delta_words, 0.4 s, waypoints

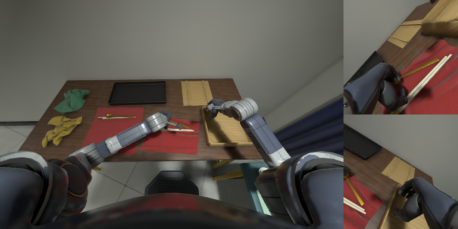R 212 541 352, -15 99 0, 1 0 100, 39, tips 15 20 125, 21 74 125, 4 74 125, -13 75 122, -27 76 110. L -24 641 341, 0 100 -1, -26 -1 -96, 10, tips 17 -29 106, 18 -65 108, 6 -43 74, -10 -40 66, -21 -39 60. Base. Head 0 57. Camera 673, 0 84 54, 100 0 0

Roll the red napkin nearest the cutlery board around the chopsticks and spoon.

R right 0 open 1t500500500i500499500m500499500r500500500l500500500 L right 34 down 11 away 24 cw 9 close 1t500500500i500500500m500500500r500500500l500500500 B500500500
